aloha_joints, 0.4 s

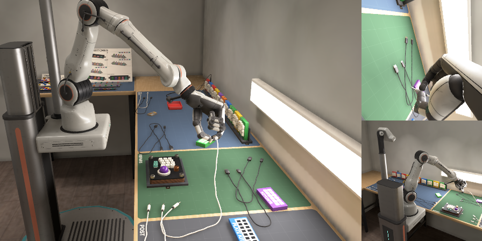R joints 30 15 113 11 7 -70, 613 -346 159, 6 -59 -80, 97 22 -9, 0, tips 24 53 155, 26 75 157, 10 63 91, -14 60 82, -31 58 74. Torso joints 498. Base. Camera 347 -1447 659, 12 93 -35, 99 -13 1
[0.526, 0.267, 1.975, 0.187, 0.116, -1.228, 0.00, 0.024, 0.053, 0.155, 0.026, 0.075, 0.157, 0.010, 0.063, 0.091, -0.014, 0.060, 0.082, -0.031, 0.058, 0.074, 0.498, 0.000, 0.000, 0.000]

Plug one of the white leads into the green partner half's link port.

[0.442, 0.231, 2.043, 0.199, -0.023, -1.258, 0.00, 0.028, 0.073, 0.144, 0.030, 0.058, 0.146, 0.009, 0.064, 0.090, -0.015, 0.062, 0.080, -0.031, 0.060, 0.072, 0.498, 0.000, 0.000, 0.000]
